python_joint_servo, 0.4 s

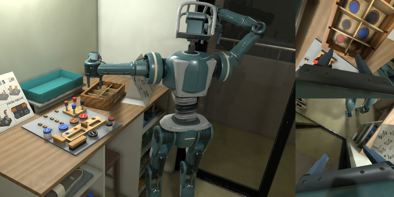R joints -7 132 43 106 -39 102 -139, 319 -267 472, 0 0 -100, 0 100 0, 110. L joints 63 88 -68 98 -92 86 -9, 378 508 148, 0 1 -100, -32 -95 -1, 69. Torso joints 490. Base. Camera -1299 623 869, 87 -26 -43, -25 -97 7
right.servo_j([-0.124, 2.311, 0.750, 1.844, -0.687, 1.784, -2.424])
right.gripper.move(0.110)
left.servo_j([1.103, 1.533, -1.180, 1.707, -1.606, 1.499, -0.154])
left.gripper.move(0.069)
torso.move(0.490)
base.move(0.000, 0.000, 0.000)

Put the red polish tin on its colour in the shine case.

right.servo_j([-0.124, 2.313, 0.751, 1.841, -0.686, 1.786, -2.425])
left.servo_j([1.068, 1.861, -1.311, 1.859, -1.505, 1.322, -0.150])
torso.move(0.489)
